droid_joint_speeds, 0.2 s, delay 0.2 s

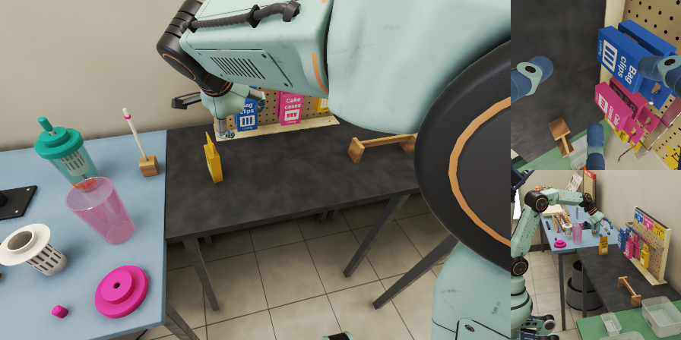R joints -26 7 87 -41 57 75, 570 116 198, 53 -28 -80, 66 -46 59, 82, tips 0 -49 147, 43 24 146, -43 24 147. Torso joints 72. Base. Camera 84 191 517, 67 -16 -72, -24 -97 0

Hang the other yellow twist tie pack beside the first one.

[-0.24, 0.49, -0.70, 0.11, 0.70, 0.57, 0.42, 0.000, 0.000, 0.000, 0.000, 0.000, 0.000, 0.000, 0.000, 0.000, 0.000, 0.000, 0.000, 0.00]
